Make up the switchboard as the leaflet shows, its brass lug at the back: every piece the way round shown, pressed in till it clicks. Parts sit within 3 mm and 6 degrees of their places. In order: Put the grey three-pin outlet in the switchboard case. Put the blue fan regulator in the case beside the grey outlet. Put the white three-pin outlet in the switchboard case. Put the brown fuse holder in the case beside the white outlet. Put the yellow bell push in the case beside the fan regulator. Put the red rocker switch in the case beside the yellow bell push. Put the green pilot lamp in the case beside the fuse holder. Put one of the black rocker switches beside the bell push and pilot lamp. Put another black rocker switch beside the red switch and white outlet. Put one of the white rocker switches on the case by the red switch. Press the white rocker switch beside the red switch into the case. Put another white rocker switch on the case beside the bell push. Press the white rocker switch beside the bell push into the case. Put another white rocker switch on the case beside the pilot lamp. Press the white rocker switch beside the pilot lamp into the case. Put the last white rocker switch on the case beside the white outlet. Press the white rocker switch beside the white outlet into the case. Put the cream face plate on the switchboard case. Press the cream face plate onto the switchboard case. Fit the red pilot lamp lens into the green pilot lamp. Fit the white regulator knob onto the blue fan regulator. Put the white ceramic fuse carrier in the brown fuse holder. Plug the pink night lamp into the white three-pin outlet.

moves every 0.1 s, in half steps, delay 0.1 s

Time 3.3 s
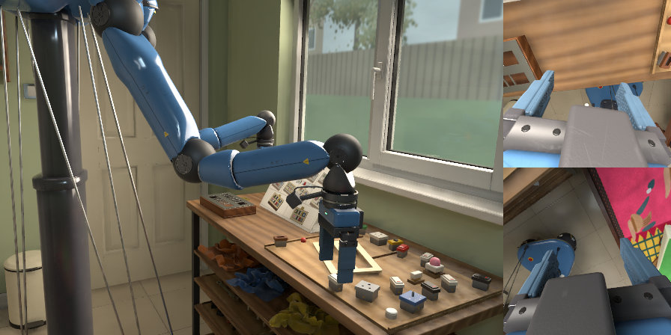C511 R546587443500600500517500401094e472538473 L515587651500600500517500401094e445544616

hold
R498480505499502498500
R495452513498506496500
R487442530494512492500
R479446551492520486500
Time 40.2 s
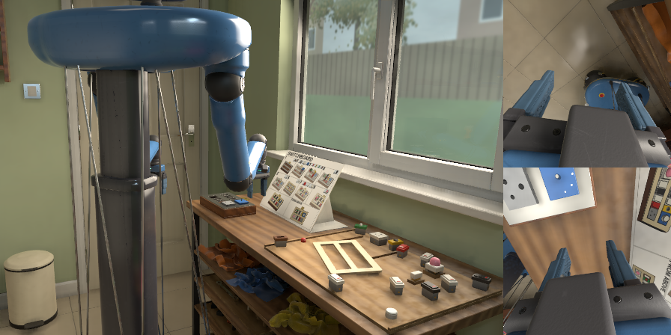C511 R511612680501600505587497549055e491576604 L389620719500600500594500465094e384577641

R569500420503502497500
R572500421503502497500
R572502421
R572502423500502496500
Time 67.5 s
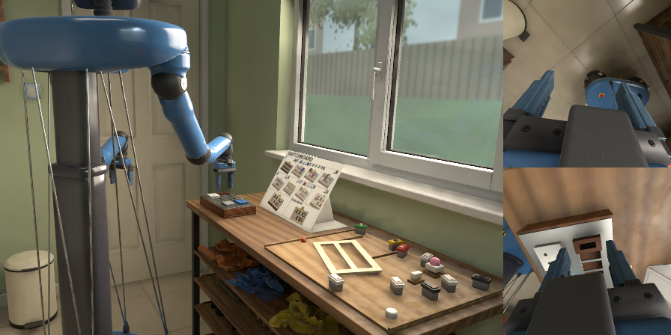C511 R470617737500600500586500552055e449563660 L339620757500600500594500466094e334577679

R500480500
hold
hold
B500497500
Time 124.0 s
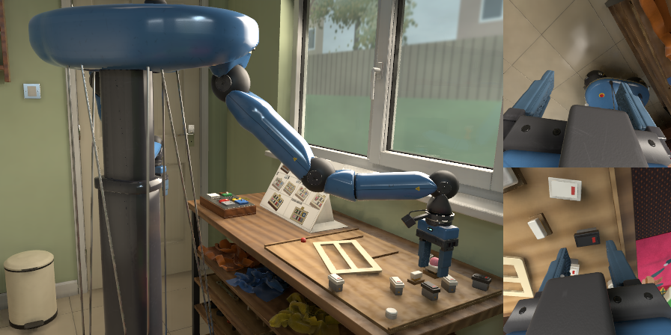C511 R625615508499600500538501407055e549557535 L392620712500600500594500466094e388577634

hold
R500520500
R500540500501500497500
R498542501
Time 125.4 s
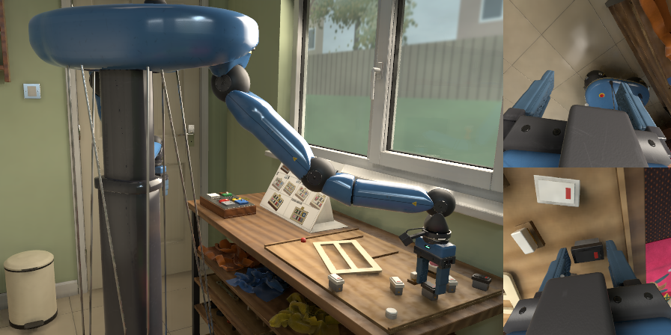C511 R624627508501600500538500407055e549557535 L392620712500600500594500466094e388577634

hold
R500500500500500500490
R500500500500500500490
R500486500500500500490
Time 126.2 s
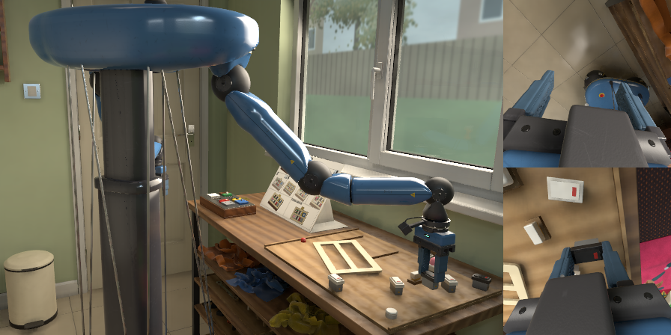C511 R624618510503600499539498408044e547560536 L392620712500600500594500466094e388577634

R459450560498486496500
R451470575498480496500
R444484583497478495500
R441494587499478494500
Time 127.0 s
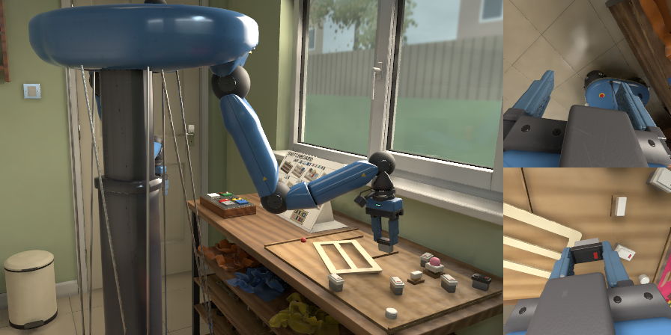C511 R601608543513599498563490423044e522579552 L392620712500600500594500466094e388577634

R440500589500478496500
R440500589502476495500
R441502591503476497500
R441502591502476499500
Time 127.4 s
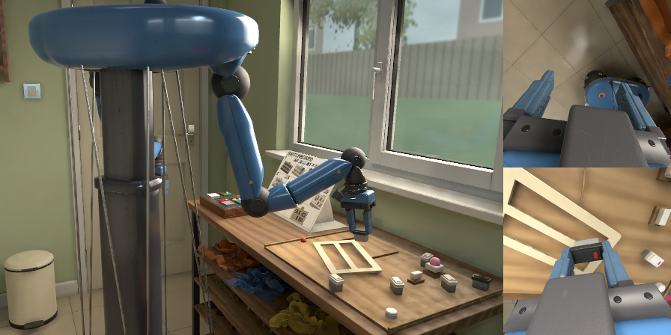C511 R588608563517598501575487435044e507584558 L392620712500600500594500466094e388577634

R441500591502476499500
R439500592504478498500
R438502590504478500500
R438502590503476501500
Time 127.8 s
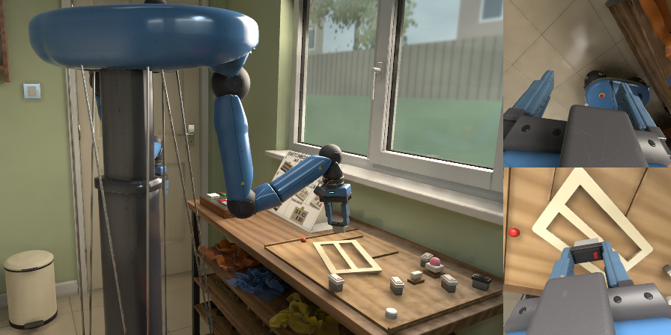C511 R575608583518598505585487449044e497586560 L392620712500600500594500466094e388577634

R439500592503476501500
R439500592504476500500
R439502592505476502500
R439500592503476503500
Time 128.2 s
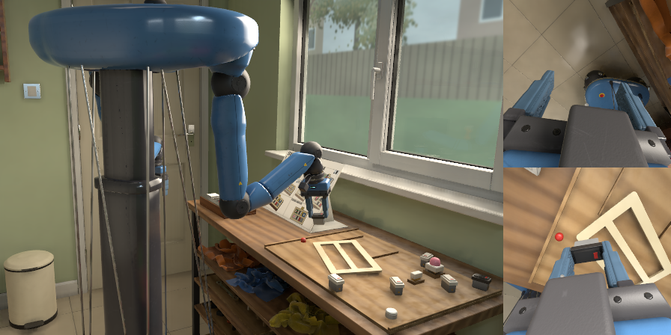C511 R561608603517598510593488465044e491586559 L392620712500600500594500466094e388577634

R438500590502478504500
R436500591502478504500
R439500592502476504500
R439500592502476504500
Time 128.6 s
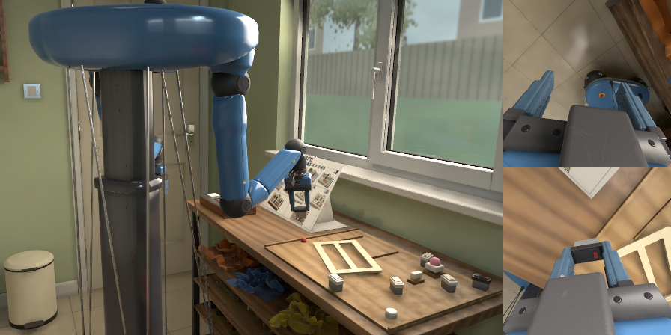C511 R547608623513598513598489481044e491586562 L392620712500600500594500466094e388577634

R437500593502476504500
R436502591502476504500
R438500590502478504500
R438500590499478503500
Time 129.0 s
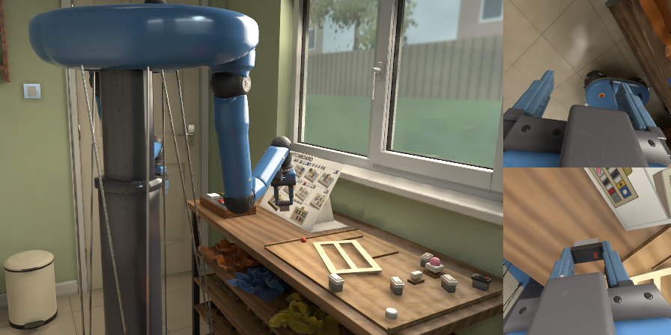C511 R534608642509598515600491499044e493585569 L392620712500600500594500466094e388577634

R436500591497476503500
R436500591497476503500
R438500590496478502500
R437498588495478503500
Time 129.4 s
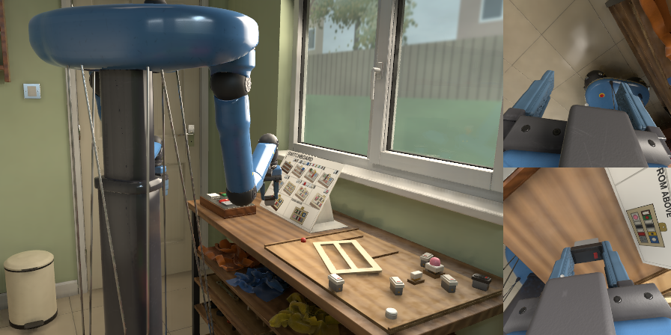C511 R520608662505599513598493516044e495582582 L392620712500600500594500466094e388577634

R437498588493476503500
R437500588495476503500
R437500588494478501500
R437498588494478501500
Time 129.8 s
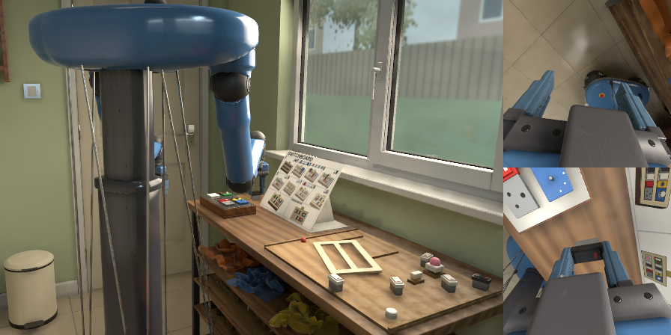C511 R506609681501600508594496533044e494576599 L392620712500600500594500466094e388577634

R437498588494476501500
R444498579494478501500
R453498566492482502500
R468498545494490501500
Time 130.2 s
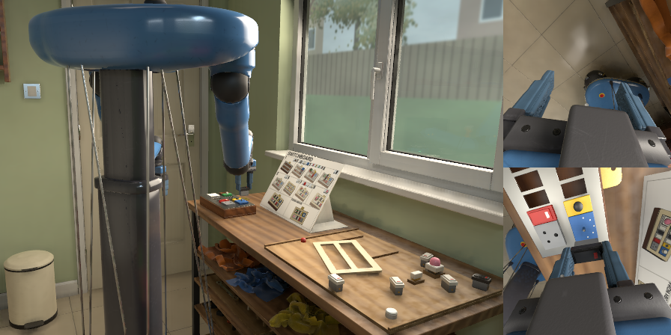C511 R493609699500600502587499548044e490564617 L392620712500600500594500466094e388577634

R485496520498496501500
hold
hold
hold
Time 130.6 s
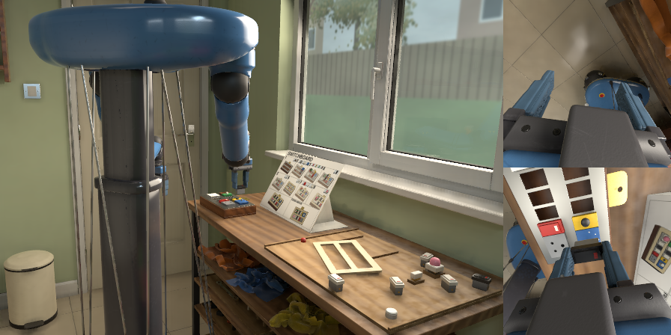C511 R490608703500600500586500551044e488557624 L392620712500600500594500466094e388577634

B502503500
B508509500
B516518500
B521524500
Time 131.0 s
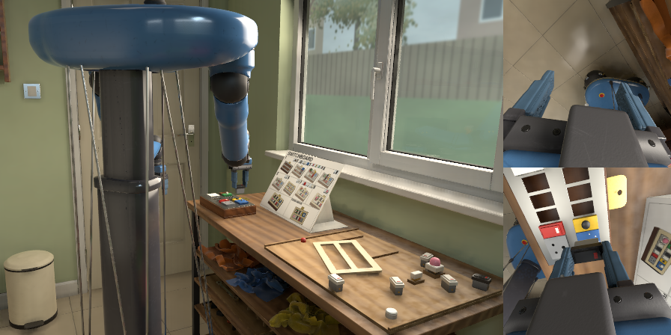C511 R489608705499600501586500551044e487557625 L391620714500600500594500466094e386577636

B523526500
B522524500
B517519500
B508510500
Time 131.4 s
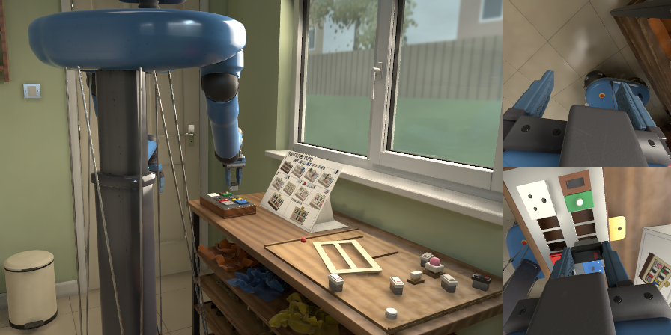C511 R481609720500600500586500551044e480557638 L383621729500600500594500466094e380577649

hold
hold
hold
hold
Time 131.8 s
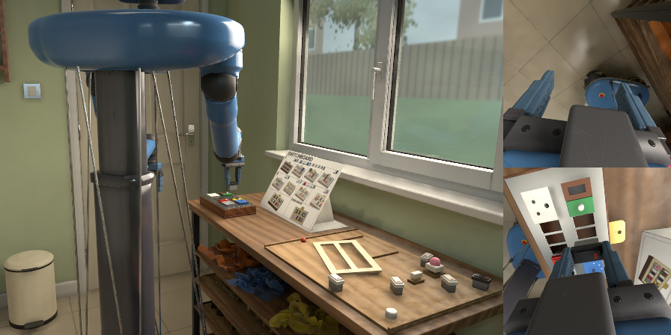C511 R481608720500600501586500551044e479557641 L383620729500600500594500466094e378577651

hold
hold
hold
hold
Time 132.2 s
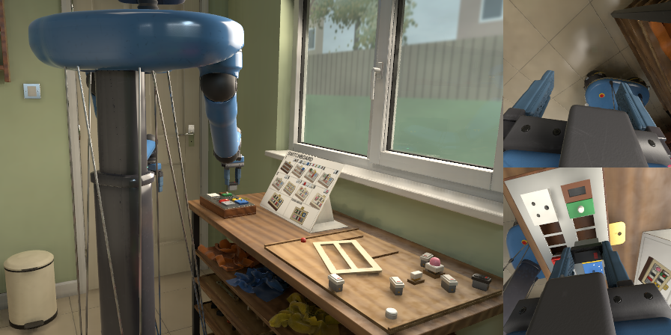C511 R480609721500600500586500551044e479557641 L383621730500600500594500466094e378577651

hold
R500500500
R497512499
R496524500
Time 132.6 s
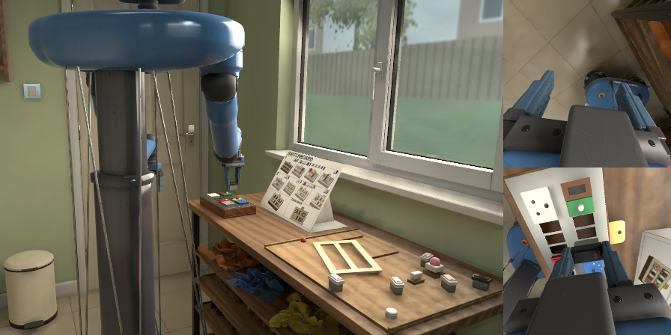C511 R481609721500600500586500551044e479557641 L383620729500600500594500466094e378577651

R497526499
R499518498
R501510497
hold
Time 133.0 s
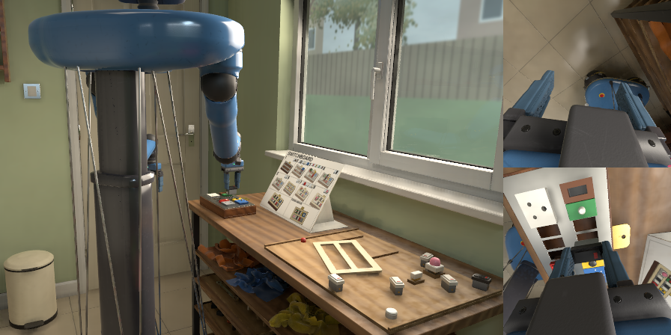C511 R480614720500600500586500551044e478558640 L383620730500600500594500466094e378577651

hold
hold
R500508500
R501516502502498499500
R501518502
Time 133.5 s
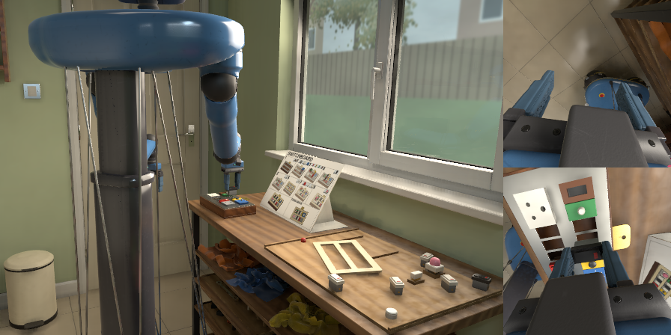C511 R480615720500600500586500551044e478558640 L383620730500600500594500466094e378577651

R500518500
R500518500
R500516500
hold
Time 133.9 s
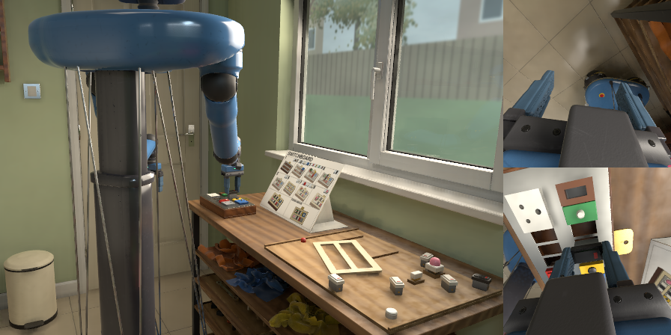C511 R480619721500600501585500552044e478558640 L383620730500600500594500466094e378577651

hold
hold
R500508500
R500514500
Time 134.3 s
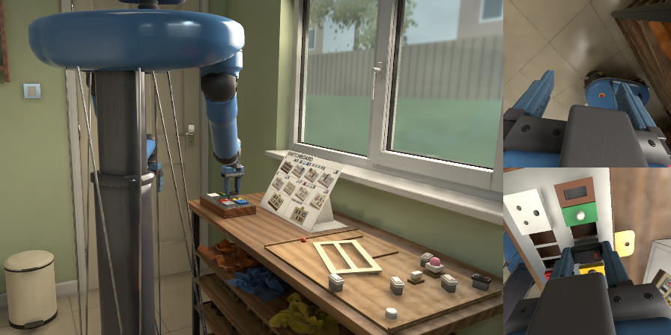C511 R480620721500600501586500552044e478558640 L383620730500600500594500466094e378577651

R499518498
R499520498
R500522500
R500524500
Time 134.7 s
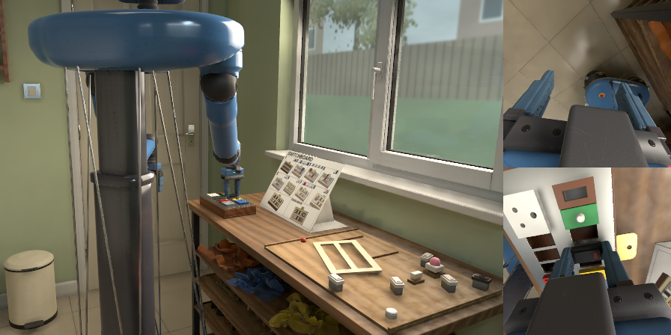C511 R480623721500600501586499552044e478558640 L383620729500600500594500466094e378577651

hold
R499514498
hold
hold
